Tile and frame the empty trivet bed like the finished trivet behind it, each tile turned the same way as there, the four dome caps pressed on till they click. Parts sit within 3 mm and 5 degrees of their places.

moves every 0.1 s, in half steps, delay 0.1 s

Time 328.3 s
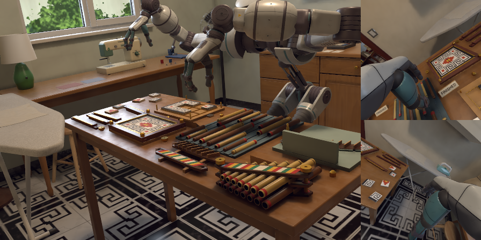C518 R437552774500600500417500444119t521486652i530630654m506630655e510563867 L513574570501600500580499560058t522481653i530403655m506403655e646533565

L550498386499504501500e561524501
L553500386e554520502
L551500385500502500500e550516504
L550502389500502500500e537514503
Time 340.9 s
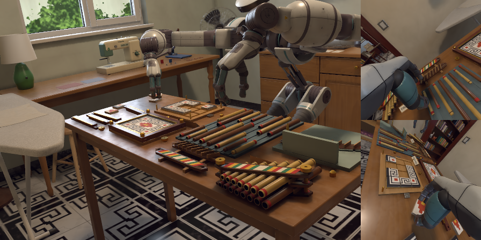C518 R467601669500600500509500400045t521525653i530591654m506591654e469549808 L536574523500600500583500556058t522481653i530403655m506403655e666541566

R578500414500454500500e471504403
R578502414500454500500e474506397
R580498413499454499500e478510392
R578502414500454497500e483512389
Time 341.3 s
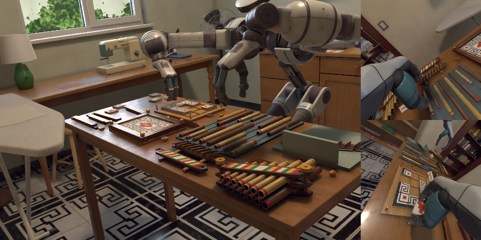C518 R485602651500600500542500409045t521525653i530591654m506591654e463551786 L536574523500600500583500556058t522481653i530403655m506403655e666541566

R568498424500458500500e491508393
R558500437500466500500e496510408
R541502456499476499500e499508435
R525502474499486499500
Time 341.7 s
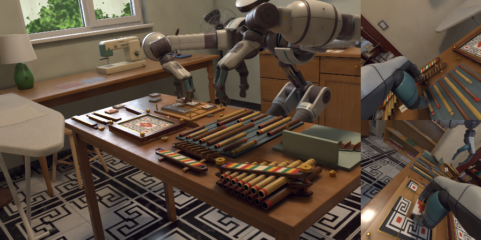C518 R497601639500600500563500422045t521525653i530591654m506591654e462552770 L536574523500600500583500556058t522481653i530403655m506403655e666541566

R511500488499494499500
hold
hold
hold
R500506503500502500500
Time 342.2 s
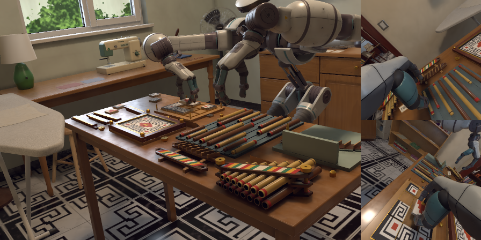C518 R499602636500600500566500425045t521525653i530591654m506591654e463553765 L536574523500600500583500556058t522481653i530403655m506403655e666541566

R500512506
R502518507500502500500
R502522504500502500500
R500522500
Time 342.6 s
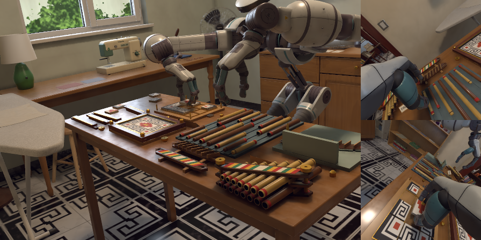C518 R499604637500600500565500424045t521525653i530591654m506591654e462554766 L536574523500600500583500556058t522481653i530403655m506403655e666541566

R499520499
R500514500
R500508500
R500504500
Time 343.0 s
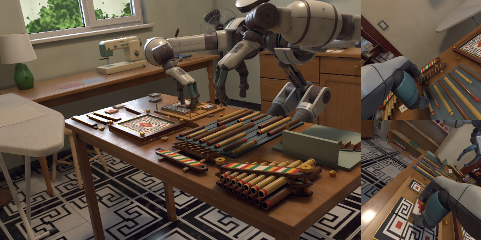C518 R499608637500600500565500424045t521525653i530591654m506591654e462556766 L536574523500600500583500556058t522481653i530403655m506403655e666541566

hold
hold
R500500500501500501500t501508499i500495499m500497499
Rt500503500i500498500m500499500
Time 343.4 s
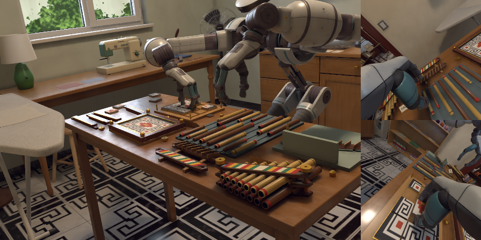C518 R499608637500600500565500424046t521525653i530591654m506591654e462556766 L536574523500600500583500556058t522481653i530403655m506403655e666541566

Rt500499500i500501500m500501500
hold
Rt500499500i500501500m500501500
Ri500501500m500501500
Rt500497500i500503500m500503500
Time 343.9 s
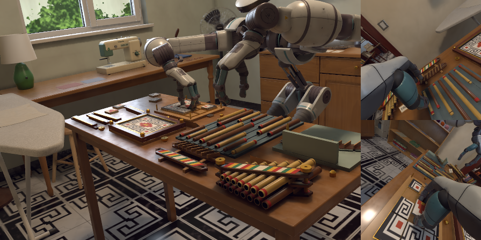C518 R499608637500600500565500424049t521523653i530592655m506592654e462556766 L536574523500600500583500556058t522481653i530403655m506403655e666541566

R501498499506500505500
R503494497512500511500t500498500e501466474
R503490497516500512500i500501500m500501500
R501490499516500512500
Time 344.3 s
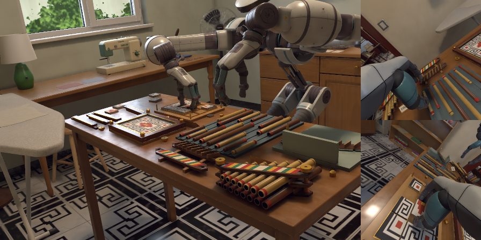C518 R499608637495600506565508424054t521520653i530595655m506595654e463553763 L536574523500600500583500556058t522481653i530403655m506403655e666541566

R496494507510500509500
R488498516
R484500521
R484500521
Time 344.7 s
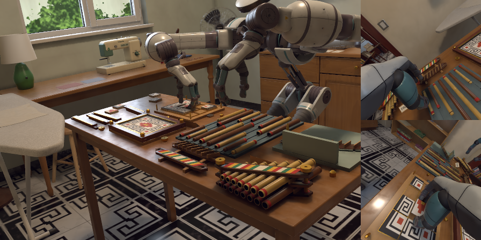C518 R498607640490599512564516425055t521520653i530595655m506595654e463548760 L536574523500600500583500556058t522481653i530403655m506403655e666541566

R487500515e500496516
R492500509
hold
hold
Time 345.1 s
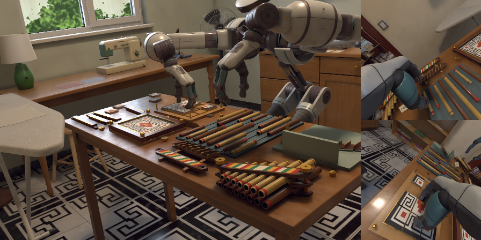C518 R495607642490599512564516425055t521520653i530596655m506596654e463548764 L536574523500600500583500556058t522481653i530403655m506403655e666541566

R501500496
R506500490
R508500491
hold
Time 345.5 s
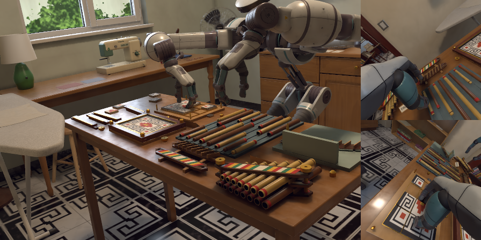C518 R496607641490599512564516425055t521520653i530596655m506596654e463548762 L536574523500600500583500556058t522481653i530403655m506403655e666541566

hold
hold
R496488504500502500500t500499500i500501500m500501500
R492478515500508500500
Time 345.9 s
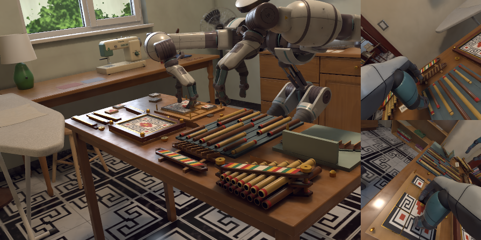C518 R496606641490599512564516425055t521520653i530596655m506596654e463548763 L536574523500600500583500556058t522481653i530403655m506403655e666541566

R479476542499526499500e501482559
R463482574497544497500e504482607
R451488601494556498500e511486641
R446494612493562496500e522492653
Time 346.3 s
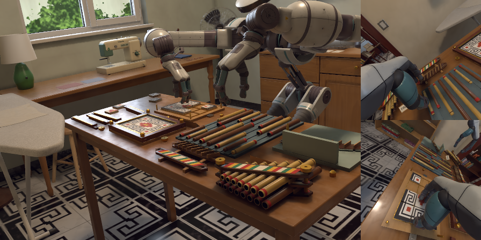C518 R489602655494599512540514409057t521520653i530597655m506597654e464544782 L536574523500600500583500556058t522481653i530403655m506403655e666541566

R445498617493566496500e532500657
R443498615493566499500e542502649
R445502617494566500500e550506643
R443498615494566500500e556506630
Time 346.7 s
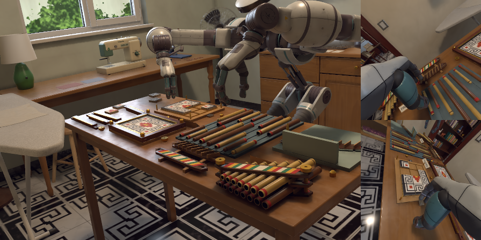C518 R478602676500600509499509400057t521519653i530596655m506597654e469544807 L536574523500600500583500556058t522481653i530403655m506403655e666541566

R445500617496566502500
R446500615495566503500
R446502615496566504500
R447504614496566504500
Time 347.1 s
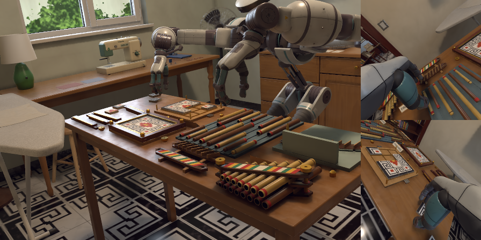C518 R466602700503600503452504412057t521519653i530596655m506597654e481547834 L536574523500600500583500556058t522481653i530403655m506403655e666541566

R451508604497560503500
R457512590499552504500e547512555
R470516561500536503500e530504532
R484518534501520501500
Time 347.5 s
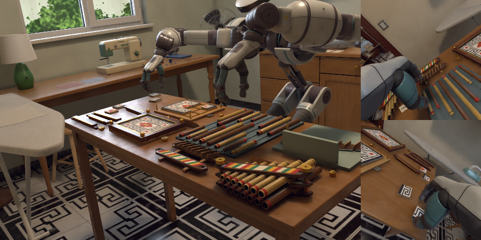C518 R456604722501600499419500441057t521519653i530596655m506597654e495552853 L536573523500600500583500556058t522481653i530403655m506403655e666541566

R494514510
hold
R499502499501500501500
R500500500
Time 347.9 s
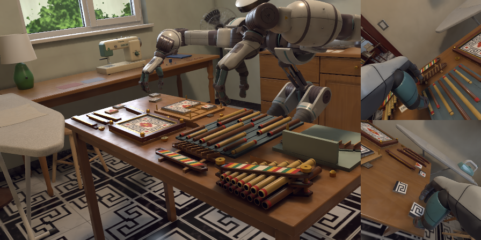C518 R455606723501600500417500444057t521519653i530596655m506597654e496552853 L536574523500600500583500556058t522481653i530403655m506403655e666541566

hold
R500502500
R501508499
R501516499500502500500
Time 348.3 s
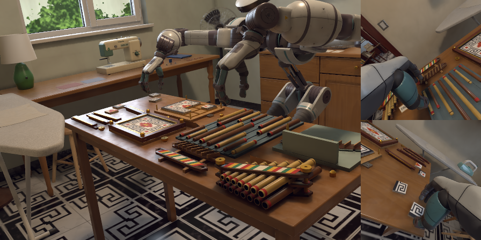C518 R455606724500600500417500444057t521519653i530596655m506597654e496552853 L536574523500600500583500556058t522481653i530403655m506403655e666541566

R501526499
R499530499500502500500
R500524500
R500516500
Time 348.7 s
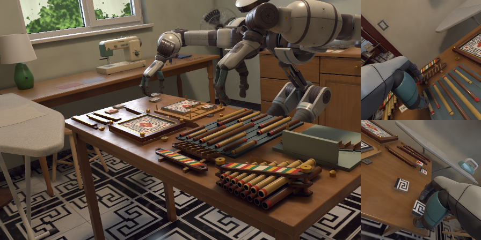C518 R455612723500600500416500445057t521519653i530596655m506597654e495553853 L536574523500600500583500556058t522481653i530403655m506403655e666541566

hold
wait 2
Rt501502500i500498500m500498500
Rt500505500i500495500m500495500
Rt500509500i500491500m500492500
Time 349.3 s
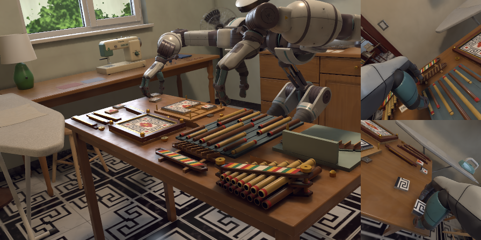C518 R455613723500600500416500445057t521519653i530596655m506596654e495554853 L536574523500600500583500556058t522481653i530403655m506403655e666541566

Rt500511500i500490500
Rt501503500i500499500m500500499
Rt501507499i500498499m500500499
Rt501510498i500496499m500499499
hold
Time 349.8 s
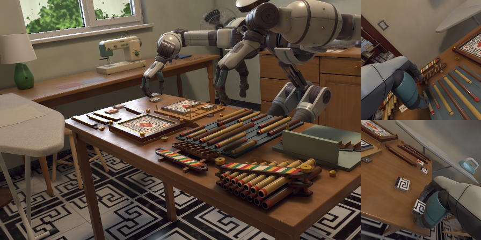C518 R455612723500600500416500445047t521524653i530591655m506592654e495554853 L536574523500600500583500556058t522481653i530403655m506403655e666541566

R499500499t501511499i500493499m500495500
R499490499
R501476496
R510452485
R522436469
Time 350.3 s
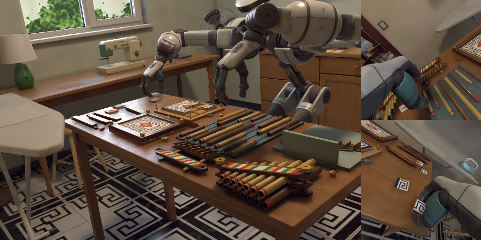C518 R455609723500600500416500445045t521525654i530590655m505591655e494553852 L536574523500600500583500556058t522481653i530403655m506403655e666541566

R540442439500498500500e457472452
R556458416500496500500e442466427
R565478403500494500500e435468410
R565492400500494500500e434470402
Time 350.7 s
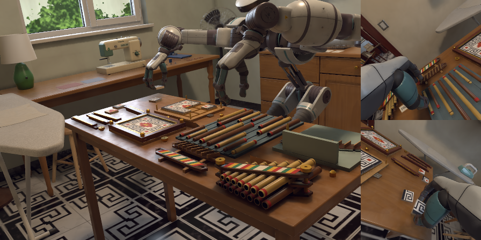C518 R463599712500600499417500444045t521525654i530590655m505591655e487548843 L536573523500600500583500556058t522481653i530403655m506403655e666541566

R565496400500494500500
R566498401
R568500400500496500500e445480382
R568502400500494500500e453476375
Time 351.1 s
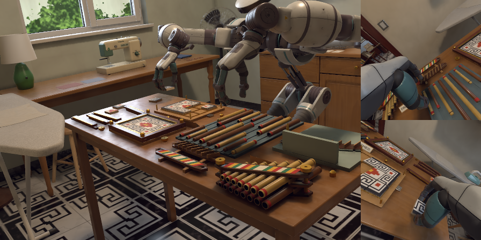C518 R477598691500600500419500441045t521525654i530590655m505591655e474543821 L536574523500600500583500556058t522481653i530403655m506403655e666541566

R568500400499494499500e461476375
R566502401499494499500e469480372
R565498400500494500500e475484368
R566498401500496500500e482488367
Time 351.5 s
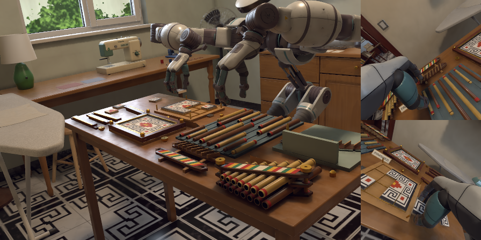C518 R492598670500600500422500438045t521525654i530590655m505591655e466538793 L536574523500600500583500556058t522481653i530403655m506403655e666541566

R568502402499496499500e492490367
R565504403497494500500e501488372
R558514413e506500382
R548518428500496500500e507504405
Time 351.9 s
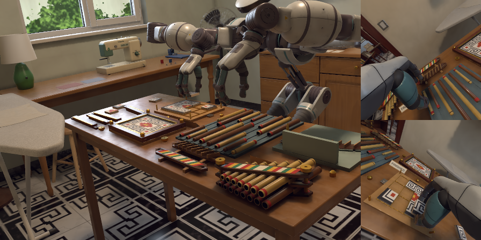C518 R508599647500600500424500435045t521525654i530590655m505591655e465535758 L536574523500600500583500556058t522481653i530403655m506403655e666541566

R531524456
R514520478t500510498
R504516496
hold
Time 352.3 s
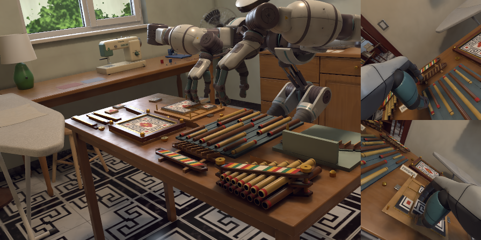C518 R515603638500600501425501434045t521525653i530590655m505591655e466537749 L536574523500600500583500556058t522481653i530403655m506403655e666541566

hold
hold
R500504500
R497510500
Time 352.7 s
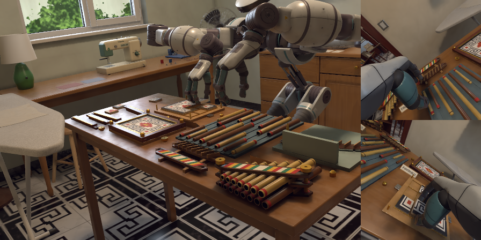C518 R514604638500600500425500434045t521525653i530590655m505591655e466537750 L536574523500600500583500556058t522481653i530403655m506403655e666541566

R497516500500502500500
R497520500
R500520500
R500518500
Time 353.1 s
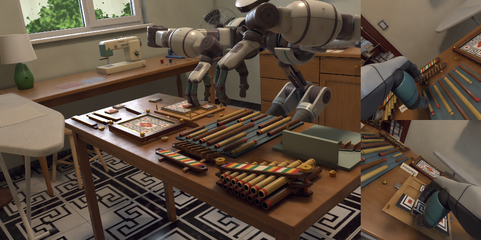C518 R514607638500600500424500434045t521525653i530590655m505591655e465539749 L536574523500600500583500556058t522481653i530403655m506403655e666541566

R500512500
R500508500
hold
hold
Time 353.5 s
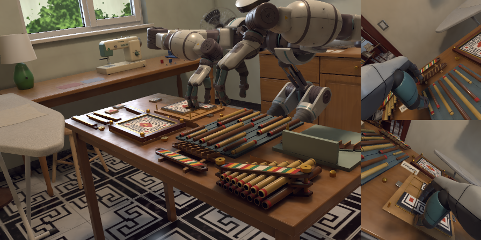C518 R514610638500600500424500435045t521524653i530590655m505590655e465541749 L536574523500600500583500556058t522481653i530403655m506403655e666541566

hold
Rt500505499i500497499m500498499
Rt501500500i500500501m500499500
R500502500t500499500i500501500m500501500
Ri500501500
Rt500499500m500502500
Ri500502500
Rt500495500i500505500m500505500
Rt500494500i500506500
Ri500506500
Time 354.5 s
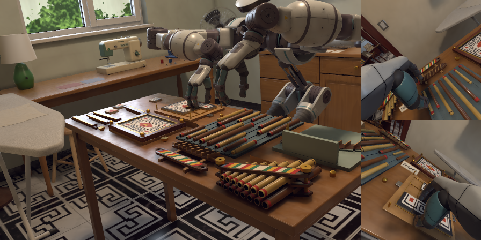C518 R514610638500600500424500435051t521522653i530593655m505594655e465542749 L536574523500600500583500556058t522481653i530403655m506403655e666541566

Rt500496500
R500494500e503490497
R499482499m501501500e503482500
R483464504500508500500t500501500i500499500e501478511
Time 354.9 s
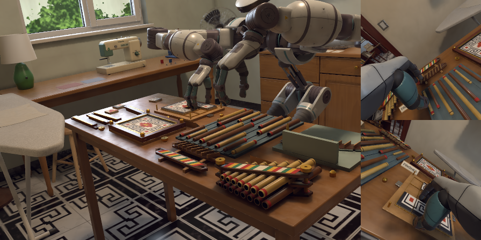C518 R514609638500600500424500435061t521516653i530599655m505597655e465540749 L536574523500600500583500556058t522481653i530403655m506403655e666541566

R455448511500518500500t500503500i500498500e501472523
R425452519500530500500e498476536
R398468525500542500500m499500500e498486536
R384484528500548500500i500499500e498496533
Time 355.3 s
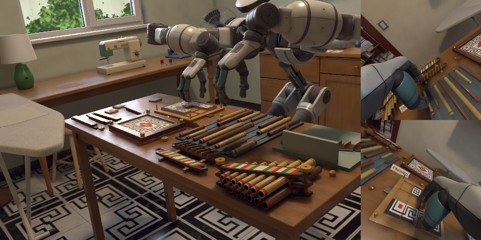C518 R503600641501600500415500448058t521519653i530597655m506597655e465535755 L536574523500600500583500556058t522481653i530403655m506403655e666541566

R378494529500548500500e499498528
R380500527500548500500e499500523
R378500529501550501500e498502517
R380500530501550501500e499506507
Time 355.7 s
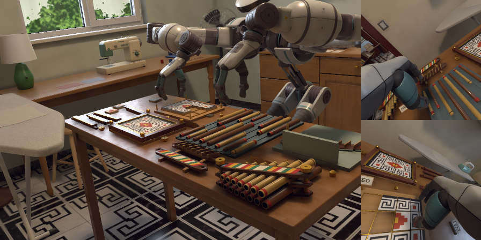C518 R480598645501600499403501477057t521519653i530597655m505597655e465535760 L536574523500600500583500556058t522481653i530403655m506403655e666541566

R378500529500550503500e499506504
R378502529500550503500e499506501
R380500527500550503500e499506492
R380502527501550501500e500504484
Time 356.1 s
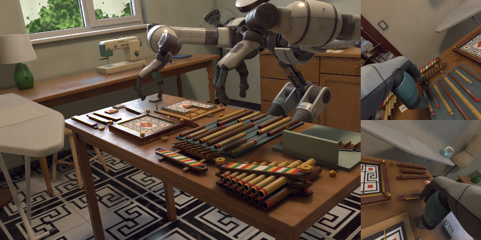C518 R454598651501600499401501513057t521519653i530597655m505597655e464537762 L536574523500600500583500556058t522481653i530403655m506403655e666541566

R380502527501550501500e500508479
R378502529500550503500e501506472
R380506527502548504500
R387510525502544504500
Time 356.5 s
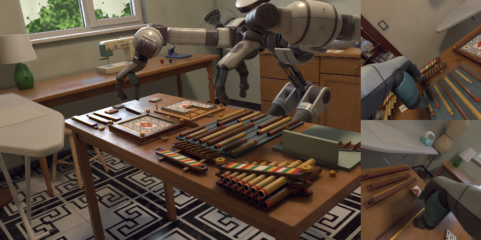C518 R428599657501600499412502548057t521519653i530597655m505597655e464538758 L536574523500600500583500556058t522481653i530403655m506403655e666541566

R402522523501540501500
R430526516500530503500
R461528508500516503500
R485520502500506503500
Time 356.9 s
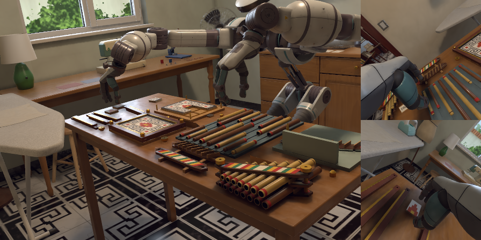C518 R408602661501600500430501571057t521519653i530597655m505597655e465542750 L536574523500600500583500556058t522481653i530403655m506403655e666541566

hold
hold
R500502500
hold
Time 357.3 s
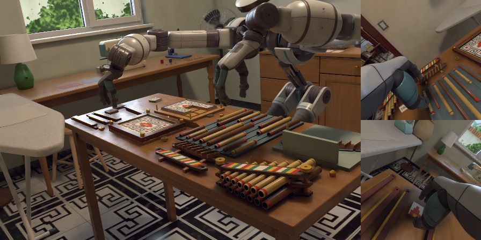C518 R406604661500600500432500573057t521519653i530597655m505597655e465544749 L536574523500600500583500556058t522481653i530403655m506403655e666541566

hold
R496510502500504500500e501498496
R495520503500506500500
R495530503500506500500
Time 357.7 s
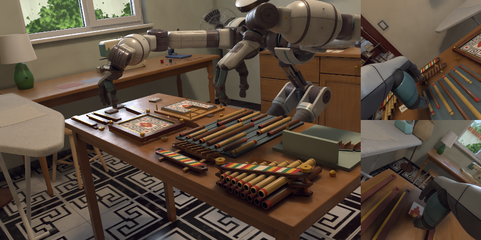C518 R405605662500600500433500574057t521519653i530597655m505597655e465544749 L536574523500600500583500556058t522481653i530403655m506403655e666541566

R497536500
R499532499
R500520500
hold
